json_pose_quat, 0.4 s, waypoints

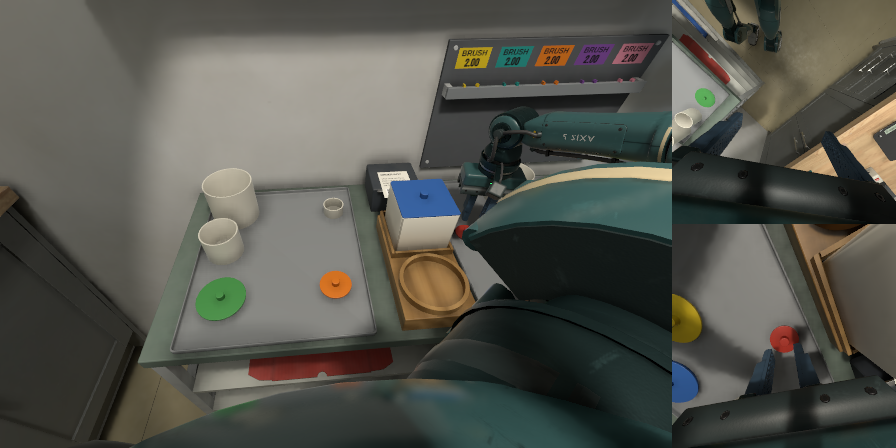R 262 -600 918, 0 0 -100, 76 65 0, 27. L 331 278 1273, 0 0 -100, 0 100 0, 110. Base. Head -40 45. Camera 92 -53 1376, 54 -46 -71, -65 -76 0
{"right": {"position": [0.262, -0.600, 0.918], "rotation": [0.002, 0.417, 0.909, -0.001], "gripper": 0.027}, "left": {"position": [0.331, 0.278, 1.273], "rotation": [0.000, 0.000, 1.000, 0.000], "gripper": 0.110}, "base": [0.000, 0.000, 0.000], "head": [-0.702, 0.787]}

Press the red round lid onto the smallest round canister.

{"right": {"position": [0.262, -0.600, 0.913], "rotation": [0.001, 0.417, 0.909, -0.001]}, "left": {"position": [0.331, 0.279, 1.273]}}
